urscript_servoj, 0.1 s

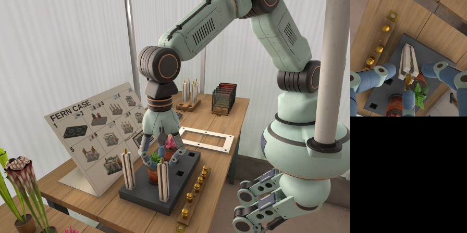R joints -57 36 79 -9 58 61, 313 488 175, 1 2 -100, 100 -1 1, 40, tips 0 -28 146, 25 14 147, -24 14 146. Torso joints 250. Base. Camera 99 879 504, 37 -83 -42, -92 -40 -2
servoj([-0.9862, 0.6302, 1.3875, -0.1558, 1.0207, 1.0703])
rq_move(183)
set_thumb([0.000, -0.028, 0.146])
set_index([0.025, 0.014, 0.147])
set_middle([-0.024, 0.014, 0.146])
set_torso([0.250])
set_base([0.000, 0.000, 0.0000])

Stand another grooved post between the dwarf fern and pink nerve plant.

servoj([-0.9721, 0.5565, 1.4028, -0.1488, 1.0775, 1.0452])
set_thumb([0.000, -0.027, 0.146])
set_middle([-0.024, 0.015, 0.146])
set_base([0.000, 0.000, 0.0001])
